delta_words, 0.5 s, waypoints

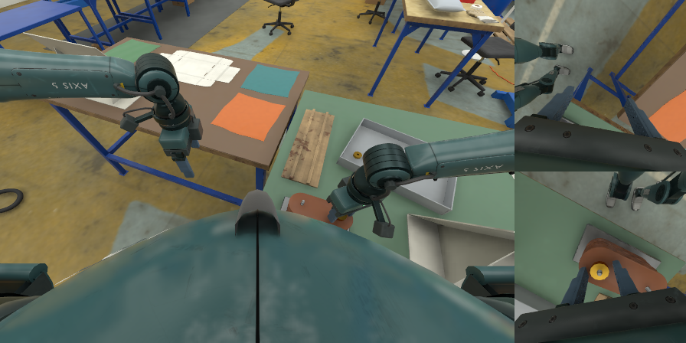R 215 474 198, -1 100 0, -95 0 -32, 42. L -166 386 313, 0 100 0, -4 0 100, 86. Base. Head 0 55. Camera 1420, 0 82 57, 100 0 0

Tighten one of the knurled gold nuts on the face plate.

R ccw 54 L right 1 near 1 B500500500 E500495
